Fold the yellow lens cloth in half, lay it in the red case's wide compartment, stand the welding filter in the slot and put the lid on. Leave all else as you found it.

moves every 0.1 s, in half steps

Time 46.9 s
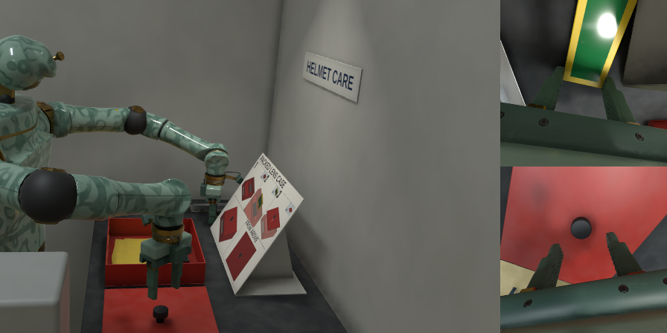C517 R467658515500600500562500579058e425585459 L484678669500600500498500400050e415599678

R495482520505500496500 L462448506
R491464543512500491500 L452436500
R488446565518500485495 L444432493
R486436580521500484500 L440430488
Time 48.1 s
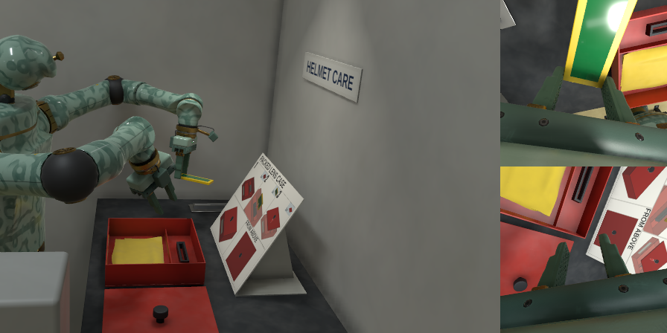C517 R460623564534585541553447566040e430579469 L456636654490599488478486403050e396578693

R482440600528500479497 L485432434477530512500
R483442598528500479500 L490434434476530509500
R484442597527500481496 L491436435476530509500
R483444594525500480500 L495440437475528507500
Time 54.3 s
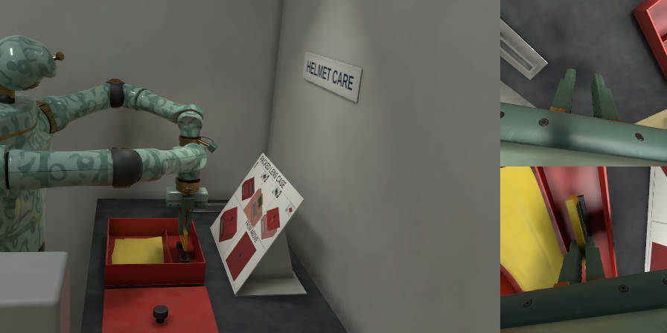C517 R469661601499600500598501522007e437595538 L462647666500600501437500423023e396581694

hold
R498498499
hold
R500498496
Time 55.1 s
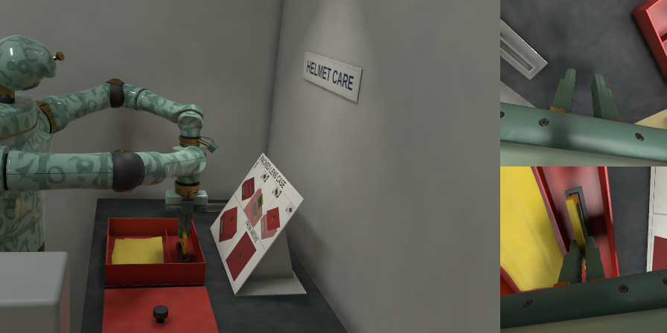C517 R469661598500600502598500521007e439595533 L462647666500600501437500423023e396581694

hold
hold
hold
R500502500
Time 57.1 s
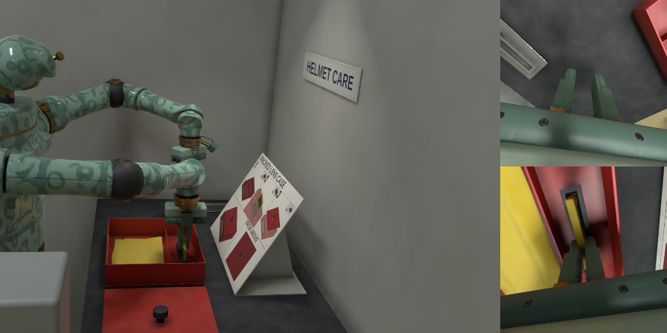C517 R469670597500600503598499521007e439600532 L462647666500600501437500422023e396581694

hold
hold
hold
hold
hold
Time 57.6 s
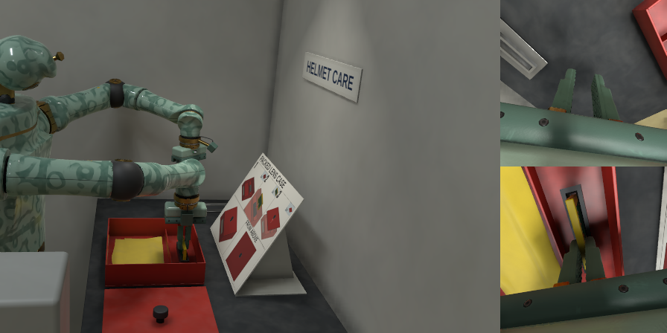C517 R469669597500600503598500521007e439600532 L462647666500600501437500422023e396581694

R500500500500500500515
hold
hold
R498498499
R498494499
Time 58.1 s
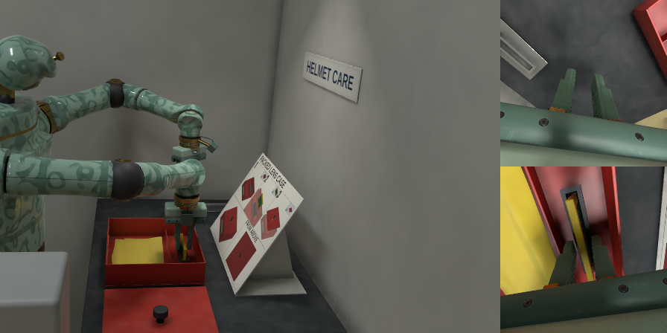C517 R469670597500600503598500521022e439600532 L462647666500600501437500422023e396581694

R498482499
R498464499
R500440500
R500422493500498500504
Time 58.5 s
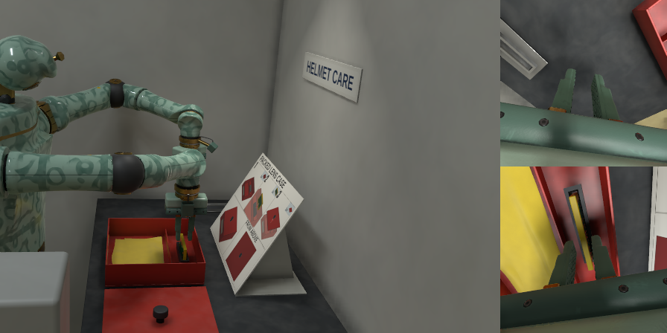C517 R469663597500600503598500521022e439596531 L462647666500600501437500422023e396581694

R499424465
R498440435497496501505
R498472407497494501500
R498498391496494500506
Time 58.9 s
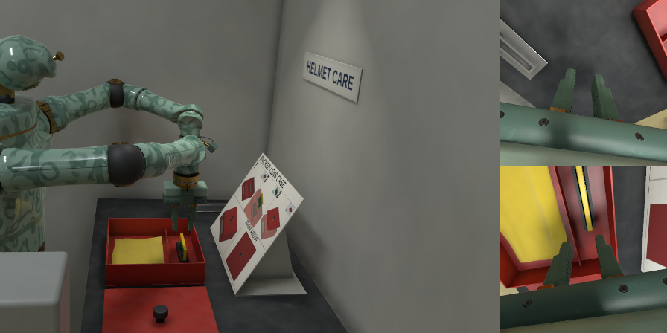C517 R469651586500600502597499524031e442587518 L462647666500600501437500423023e396581694

R498510383496494500500
R496512382496494500505
R496512382497494501500
R497512381496494500506
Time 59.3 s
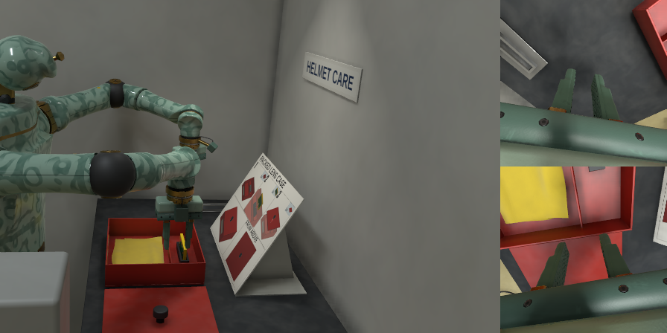C517 R468653559501600500596499528048e441585496 L462647666500600500437500422023e396581694

R499512382496494500500
R498512383496494500505
R496514382496494500500
R496512382496494500505
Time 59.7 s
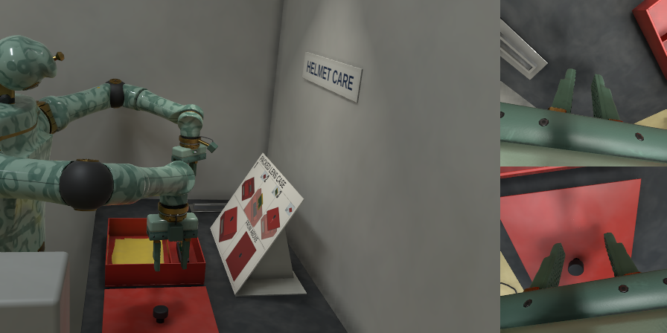C517 R468655538502600498595499532053e435585476 L462647666500600500437500422023e396581694

R498510388496494500500
R498510400496494500500
R499508426
R499504453497498501500
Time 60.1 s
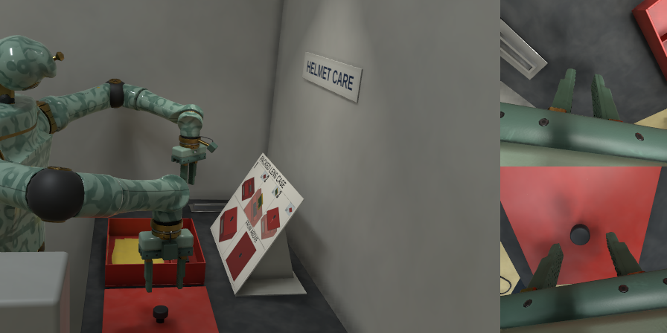C517 R467657517502600496593500536058e427585462 L462647666500600501437500422023e396581694

R499500478
R500500493499500502503
R500500500500500500500
hold
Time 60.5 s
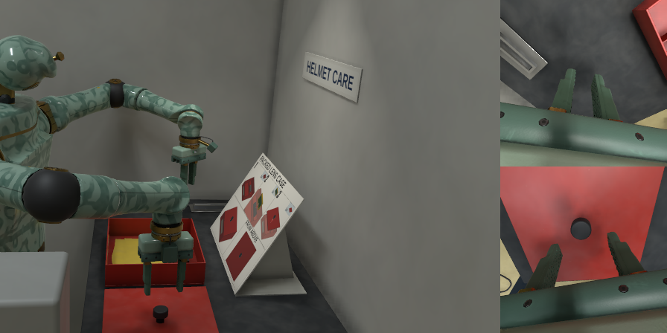C517 R467658515501600495593500536061e426585461 L462647666500600501437500422023e396581694

hold
R498498499
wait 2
R500500500
R498510499
R497522498
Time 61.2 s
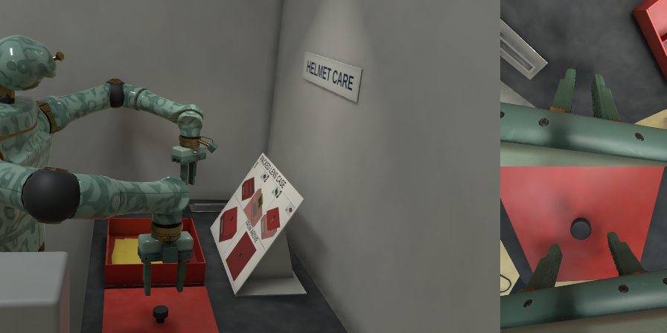C517 R467658515502600495593500536061e426585461 L462647666500600501437500422023e396581694

R495540497
R497554498
R498556496
R499548497
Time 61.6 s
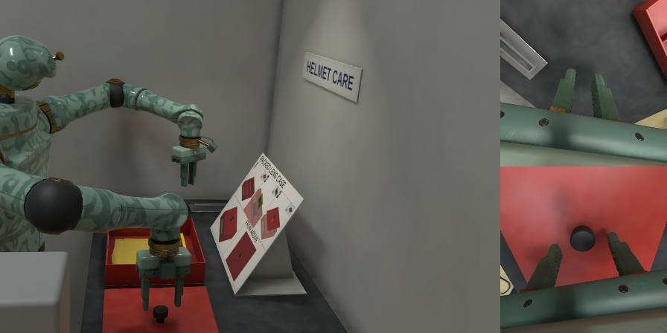C517 R467668514501600495593500536061e427590461 L462647666500600501437500422023e396581694

R498536499
R498526499
hold
R498504499
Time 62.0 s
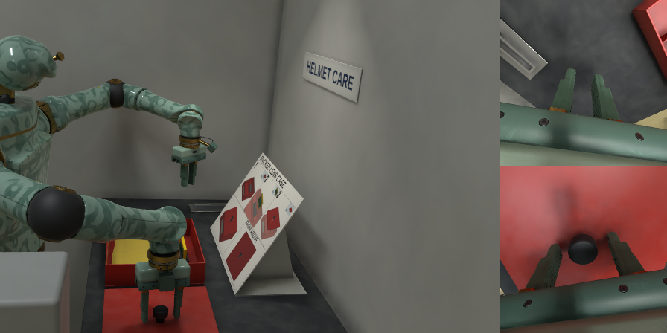C517 R466674514501600495593500536061e427593461 L462647666500600501437500422023e396581694

hold
R498500499500500500460
R500498500500500500460
R500498500500500500467
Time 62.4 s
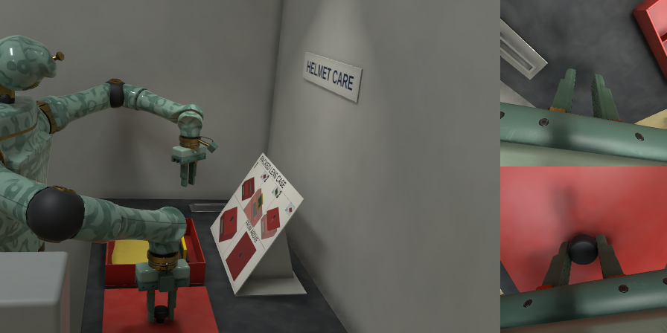C517 R466674514502600495593500536033e427594461 L462647666500600501437500422023e396581694

hold
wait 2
R500486500
R500468500
R500442500
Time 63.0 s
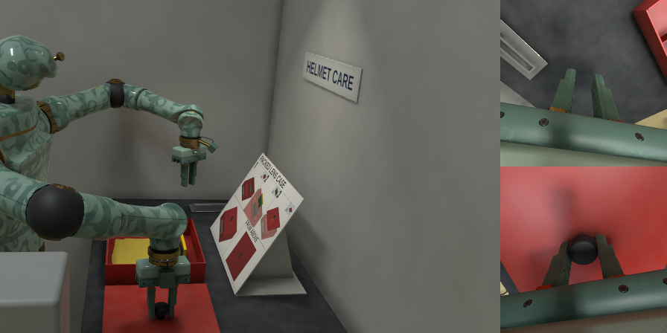C517 R467671514501600495593500536033e427592461 L462647666500600501437500422023e396581694

R498418503
R496410511
R494414527
R485440558
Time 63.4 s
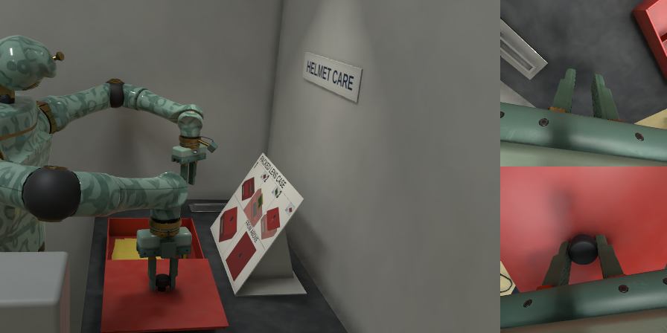C517 R466656516501600495593500536033e426584461 L462647666500600501437500422023e396581694

R478466587
R475486603
R473492607
R473496607501498498500
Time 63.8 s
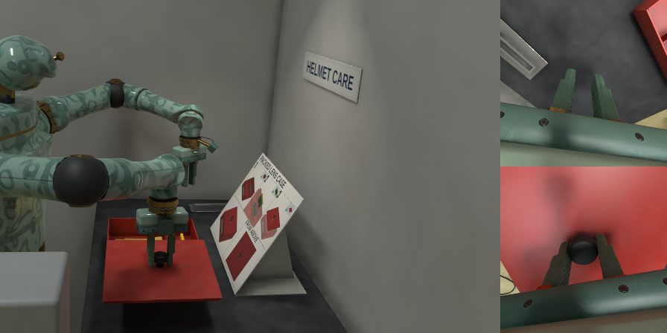C517 R462652536502600495593500536033e433582474 L462647666500600501437500422023e396581694

R472496604
R474496605
R473496607
R473496607
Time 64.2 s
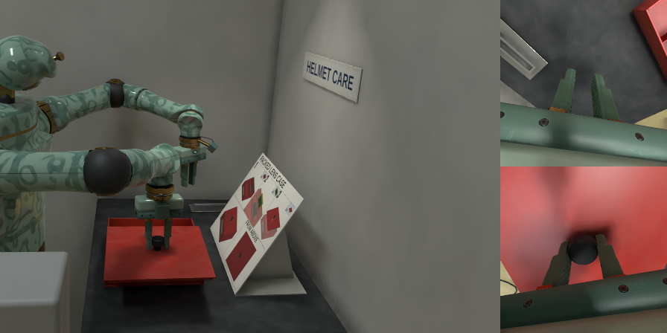C517 R456652561502600495593500536033e440583492 L462647666500600501437500422023e396581694

R473496607500498500500
R474496605
R475496603
R476502594
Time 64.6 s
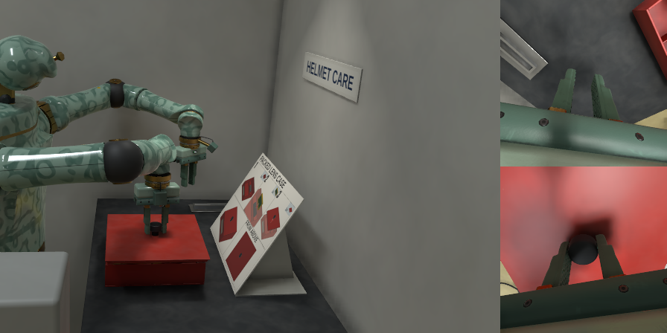C517 R452652580502600494593500537033e442584512 L462647666500600501437500422023e396581694

R479510580
R485512558
R492510537
R496504519
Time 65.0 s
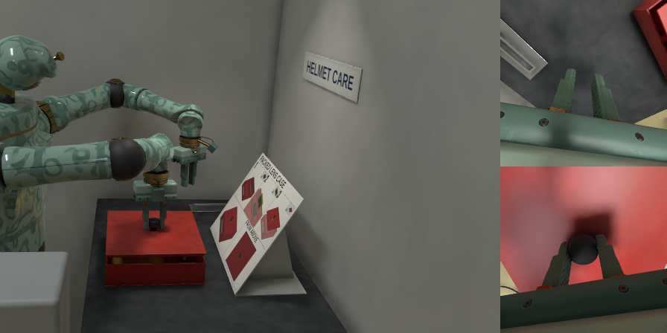C517 R449655593502600494593500537033e440586525 L462647666500600501437500422023e396581694

hold
hold
hold
R499498497
R501502498
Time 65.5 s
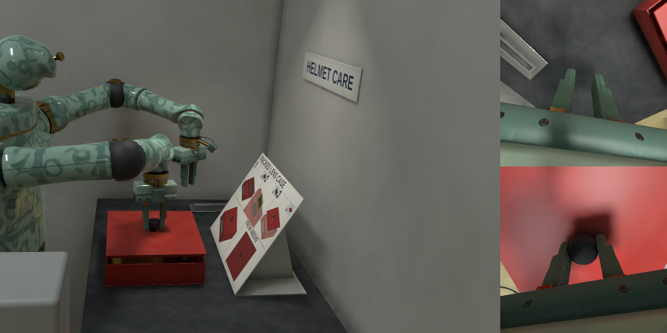C517 R449655594502600495593500537033e440587526 L462647666500600501437500422023e396581694

R501506498
R501508498500502500500
R501508498
R501508498
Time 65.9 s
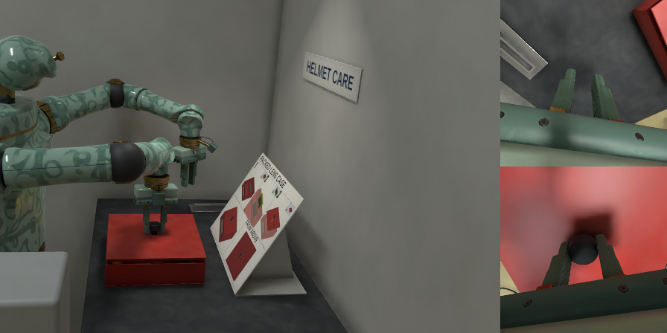C517 R449657593502600495593500536033e440588526 L462647666500600501437500422023e396581694

R498508499
R498508499e502516501
R497508501e501516498
R498508499e501510498
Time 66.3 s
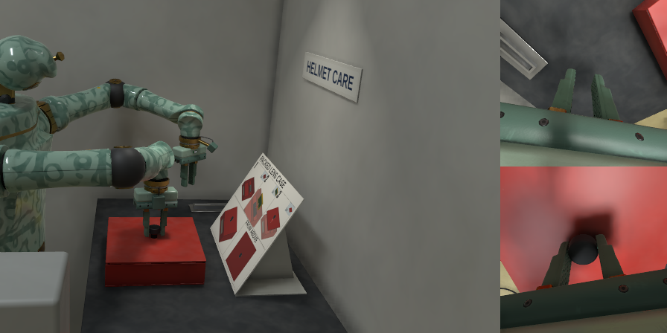C517 R449660593502600495593500536033e440591526 L462647666500600501437500422023e396581694

R498508499e500506500
R498508499e500506500
R498512499e500508500
R500496500
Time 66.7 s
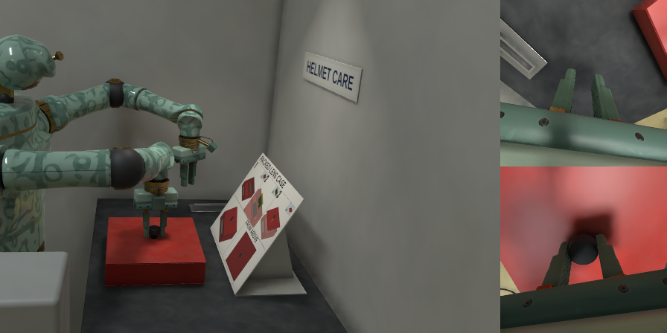C517 R449660593502600495593500536033e440591526 L462647666500600501437500422023e396581694

hold
hold
hold
hold
hold
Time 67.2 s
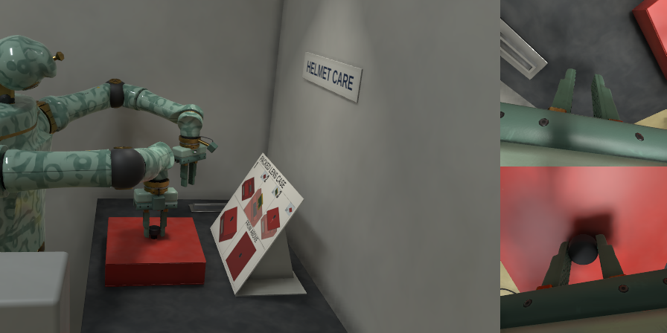C517 R449660593502600495593500536033e440591526 L462647666500600501437500422023e396581694

R498500499500500500527
hold
hold
hold
R498498499
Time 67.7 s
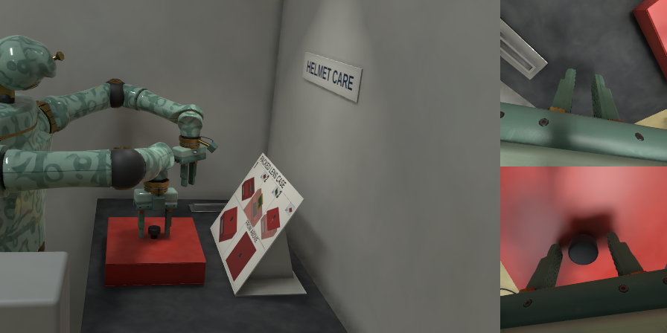C517 R449660593502600495593500536060e441591526 L462647666500600501437500422023e396581694

R498486499
R498470499
R500442496
R501418487
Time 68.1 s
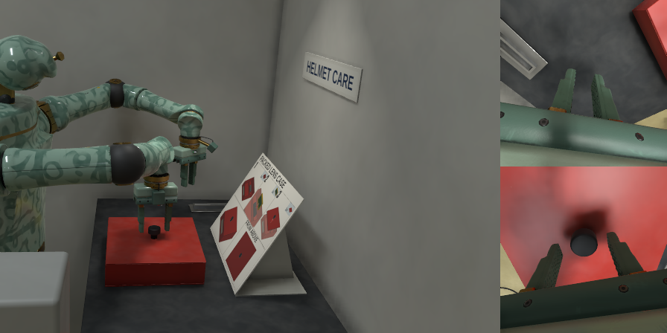C517 R449654593502600495593500536060e440587525 L462647666500600501437500422023e396581694

R501410459
R500418431
R501430415
R500440412
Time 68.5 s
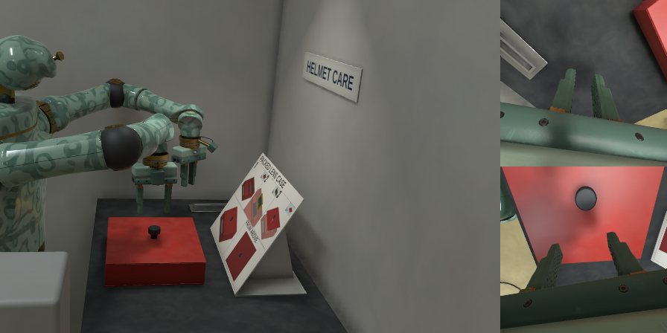C517 R449637581502600495593499536060e440576512 L462647666500600501437500422023e396581694

R500454428
R500470452
R498484476
hold
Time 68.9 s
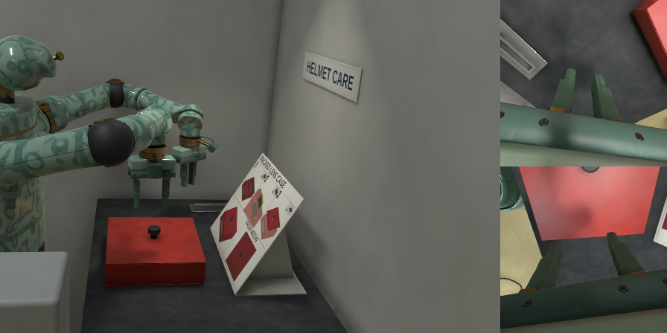C517 R449630570502600495593500536060e439571502 L462647666500600501437500422023e396581694

hold
R500500500
hold
hold
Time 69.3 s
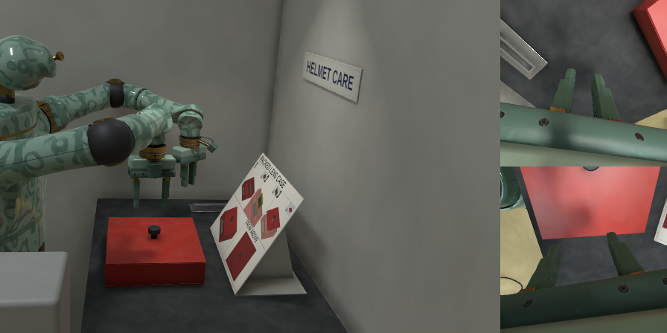C517 R449630570502600495593500536060e439571502 L462647666500600501437500422023e396581694

hold
hold
hold
hold
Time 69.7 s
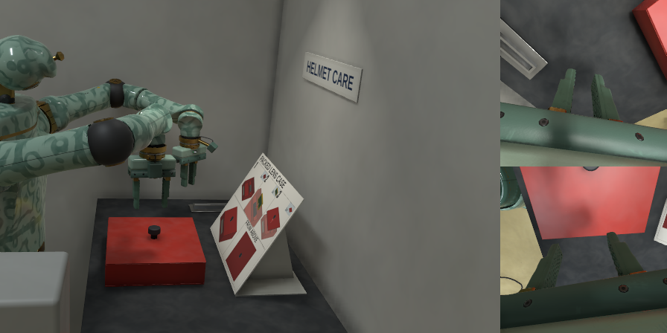C517 R449630570502600495593500536060e439571502 L462647666500600501437500422023e396581694

done
